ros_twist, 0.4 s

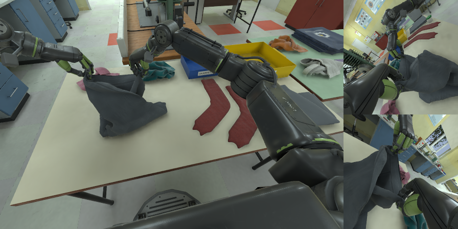R 616 14 156, 12 6 -99, 50 86 12, 3, tips 16 41 122, 21 59 125, 4 60 124, -13 56 122, -28 58 110. L 590 222 197, 12 -12 -99, -26 95 -15, 0, tips 12 -49 120, 25 -57 125, 4 -60 126, -13 -53 122, -27 -54 109. Base. Head -12 52. Camera 97 -14 517, 60 -13 -79, -21 -98 0

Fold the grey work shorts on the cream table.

right_twist: {linear: {x: -0.035, y: -0.080, z: 0.114}, angular: {x: -0.01, y: -0.13, z: 0.03}}
right_gripper: {position: 0.000}
right_thumb: {thumb_x: 0.000, thumb_y: 0.000, thumb_z: 0.000}
right_index: {index_x: -0.001, index_y: -0.004, index_z: 0.001}
right_middle: {middle_x: 0.000, middle_y: -0.004, middle_z: 0.000}
right_ring: {ring_x: 0.000, ring_y: 0.000, ring_z: 0.000}
right_little: {little_x: 0.000, little_y: 0.000, little_z: 0.000}
left_twist: {linear: {x: -0.008, y: -0.015, z: 0.032}, angular: {x: 0.07, y: -0.13, z: 0.00}}
left_gripper: {position: 0.000}
left_thumb: {thumb_x: 0.000, thumb_y: 0.000, thumb_z: 0.000}
left_index: {index_x: 0.000, index_y: 0.000, index_z: 0.000}
left_middle: {middle_x: 0.000, middle_y: 0.000, middle_z: 0.000}
left_ring: {ring_x: 0.000, ring_y: 0.000, ring_z: 0.000}
left_little: {little_x: 0.000, little_y: 0.000, little_z: 0.000}
cmd_vel: {linear: {x: 0.000, y: 0.000}, angular: {z: 0.000}}
head: {pan: 0.00, tilt: 0.00}
